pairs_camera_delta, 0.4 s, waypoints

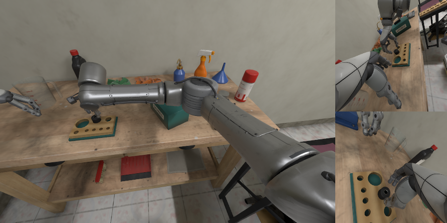R -334 5 611, 0 74 67, -79 -41 46, 45, tips 14 20 134, 25 81 135, 7 82 135, -11 44 71. L -534 31 475, 0 74 68, -73 46 -50, 104, tips 9 10 133, 25 -112 135, 6 -113 135, -11 -113 131. Base. Head -8 42. Camera 647, 0 -74 -67

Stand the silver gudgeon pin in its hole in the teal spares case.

R: position x=+25 y=-63 z=-52 rotation rx=+0.0 ry=+0.0 rz=+0.0 grip=+1 thumb thumb_x=+0 thumb_y=+0 thumb_z=+0 index index_x=+0 index_y=+1 index_z=+0 middle middle_x=+0 middle_y=+0 middle_z=+0 ring ring_x=+0 ring_y=+0 ring_z=+0 | L: position x=+0 y=+0 z=+0 rotation rx=+0.7 ry=-0.3 rz=-0.3 thumb thumb_x=+0 thumb_y=+0 thumb_z=+0 middle middle_x=+0 middle_y=+0 middle_z=+0 | base forward=+0 left=+0 turn_left=+0.0
